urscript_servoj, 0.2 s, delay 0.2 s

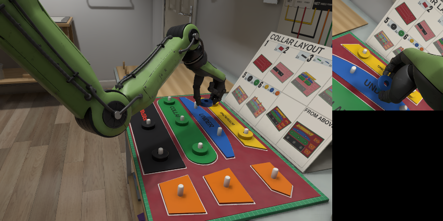R joints 23 17 96 -86 26, 584 -304 84, 0 0 -100, 88 -47 0, 34, tips 15 20 124, 24 69 126, 6 70 125, -10 43 56. Torso joints 712. Base. Camera -40 -637 397, 70 55 -45, 63 -77 3
servoj([0.3981, 0.2941, 1.6839, -1.5044, 0.4592])
rq_move(165)
set_thumb([0.015, 0.020, 0.124])
set_index([0.024, 0.069, 0.126])
set_middle([0.006, 0.070, 0.125])
set_ring([-0.010, 0.043, 0.056])
set_torso([0.712])
set_base([0.000, 0.000, 0.0000])

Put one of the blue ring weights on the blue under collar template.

servoj([0.3979, 0.2929, 1.6854, -1.5054, 0.4583])
rq_move(204)
set_thumb([0.016, 0.030, 0.123])
set_index([0.023, 0.062, 0.124])
set_middle([0.006, 0.066, 0.124])
set_ring([-0.010, 0.042, 0.056])
set_base([0.000, 0.000, -0.1397])
